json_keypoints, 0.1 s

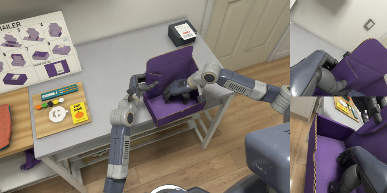R 532 -41 817, 0 1 -100, 48 88 1, 59, tips 16 9 124, 22 83 125, 4 83 124, -12 84 122, -27 85 109. L 591 54 957, 21 -94 -26, -98 -21 -1, 17, tips 15 -22 124, 25 -53 127, 4 -55 127, -13 -57 121, -28 -58 110. Base. Camera 36 272 1715, 53 -17 -83, -34 -94 -2
{"right": {"points": [531.9, -41.4, 936.6, 513.0, -75.4, 816.4, 550.9, -6.0, 816.8], "thumb": [15.5, 8.8, 123.7], "index": [21.8, 83.1, 124.9], "middle": [4.3, 82.7, 124.5], "ring": [-12.4, 84.2, 121.7], "little": [-27.5, 85.5, 109.0]}, "left": {"points": [566.5, 167.7, 987.7, 573.2, 50.4, 956.7, 609.4, 58.3, 957.0], "thumb": [15.2, -22.2, 124.1], "index": [25.2, -53.5, 126.5], "middle": [3.6, -55.0, 126.8], "ring": [-12.8, -56.8, 121.1], "little": [-28.3, -58.2, 109.7]}, "base": [0.0, 0.0, 0.000]}

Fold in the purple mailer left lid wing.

{"right": {"points": [532.6, -43.7, 923.1, 513.9, -77.3, 803.2, 550.8, -10.5, 803.0], "thumb": [14.8, 11.0, 124.1], "index": [21.0, 81.3, 125.3], "middle": [4.2, 83.2, 124.8], "ring": [-12.3, 84.2, 121.8], "little": [-27.4, 85.5, 109.0]}, "left": {"points": [561.9, 184.9, 986.9, 551.1, 64.0, 955.8, 622.1, 79.4, 956.1], "thumb": [15.2, -3.6, 123.6], "index": [23.7, -79.8, 123.5], "middle": [3.7, -82.9, 124.8], "ring": [-12.3, -78.6, 121.1], "little": [-26.8, -80.6, 108.1]}}
